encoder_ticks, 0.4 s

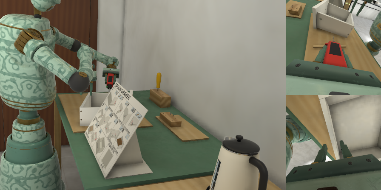R joints 64 32 -71 131 120 -138 -119, 326 -105 146, 2 0 -100, 99 -14 2, 41. L joints 61 58 -74 76 -62 83 -123, 469 248 118, -8 -89 -45, -100 7 5, 42. Torso joints 342. Base. Camera 373 -1790 644, 15 95 -28, 99 -13 7
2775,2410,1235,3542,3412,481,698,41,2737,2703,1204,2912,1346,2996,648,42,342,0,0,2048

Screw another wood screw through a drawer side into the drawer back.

2775,2410,1235,3542,3412,481,699,41,2558,2711,1234,2863,1466,3114,349,32,342,0,0,2048
